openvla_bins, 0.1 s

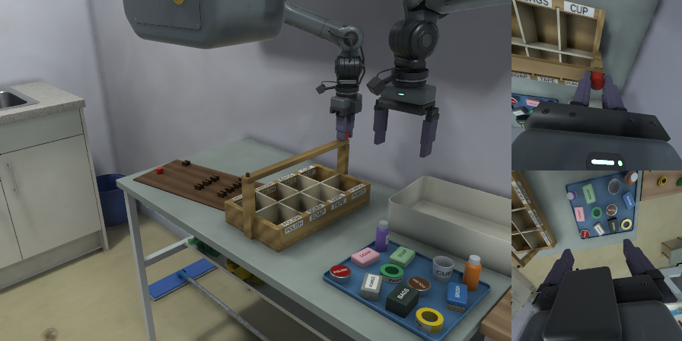R 298 -55 925, 3 92 40, 67 28 -69, 94. L 274 -111 1397, 3 92 40, 75 -29 60, 24. Base. Camera 666, -3 -92 -40

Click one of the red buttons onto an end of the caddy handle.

128 128 128 128 128 128 255 128 129 129 128 128 128 0 128 128 128
